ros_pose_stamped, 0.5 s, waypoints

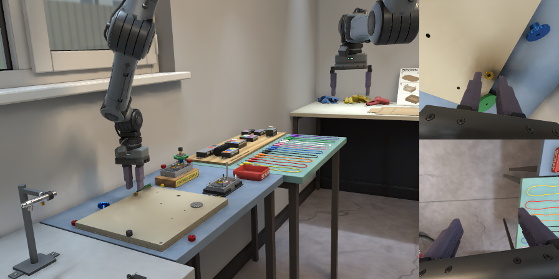R 508 -95 1099, 0 0 -100, 0 100 0, 94. L 126 514 854, -1 0 -100, -12 99 0, 27. Base. Camera -828 -188 1239, 89 40 -21, 40 -91 -6
right_pose: {position: {x: 0.5075, y: -0.0953, z: 1.0995}, orientation: {x: 0.000, y: -1.000, z: 0.000, w: 0.000}}
right_gripper: {position: 0.0940}
left_pose: {position: {x: 0.1263, y: 0.5137, z: 0.8536}, orientation: {x: 0.061, y: -0.998, z: -0.002, w: 0.003}}
left_gripper: {position: 0.0274}
base: {forward: 0.0000, left: 0.0000, turn_left: 0.000}

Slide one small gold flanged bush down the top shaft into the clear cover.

right_pose: {position: {x: 0.5076, y: -0.0954, z: 1.0995}, orientation: {x: 0.000, y: -1.000, z: 0.000, w: 0.000}}
left_pose: {position: {x: 0.1263, y: 0.5135, z: 0.8342}, orientation: {x: 0.061, y: -0.998, z: -0.002, w: 0.003}}
base: {forward: 0.0000, left: -0.0001, turn_left: 0.000}
